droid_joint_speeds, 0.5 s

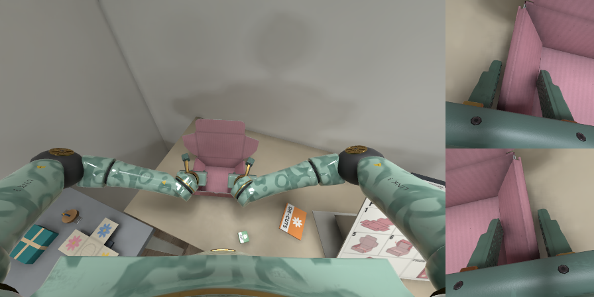R joints 66 20 -116 102 40 -94 143, 436 -77 39, 66 -4 -75, -7 -100 0, 44. L joints 66 30 -114 105 30 -80 128, 449 116 38, 65 -4 -76, -6 -100 0, 44. Torso joints 405. Base. Head 0 52. Camera 120 1 635, 62 0 -79, 1 -100 0

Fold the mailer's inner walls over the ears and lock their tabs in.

[-0.01, -0.01, 0.00, -0.01, 0.05, -0.06, 0.00, 0.78, -0.01, 0.00, -0.02, -0.01, -0.02, -0.03, -0.01, 0.78, 0.000, 0.000, 0.000, 0.000, 0.00, 0.00]
